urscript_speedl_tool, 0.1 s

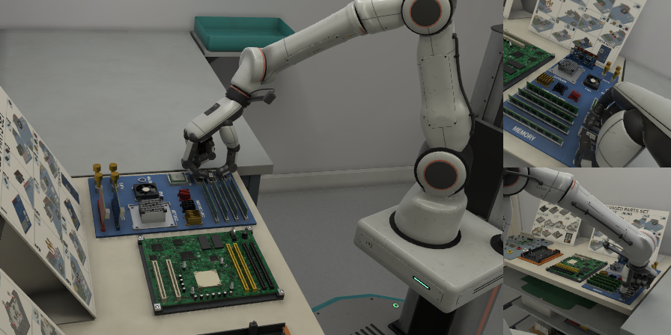R -13 777 1298, 13 97 -21, -94 6 -33, 5, tips 24 47 155, 25 84 156, 9 64 89, -14 61 79, -32 60 72. Base. Camera 791, 5 49 87, 99 -11 0

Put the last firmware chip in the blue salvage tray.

speedl(in_tool([0.011, -0.003, -0.055, 0.00, 0.00, 0.00]), a=5)
rq_move(242)
set_thumb([0.000, 0.000, 0.000])
set_index([0.000, 0.000, 0.000])
set_middle([0.000, 0.000, 0.000])
set_ring([0.000, 0.000, 0.000])
set_little([0.000, 0.000, 0.000])
set_base([0.000, 0.000, 0.00])
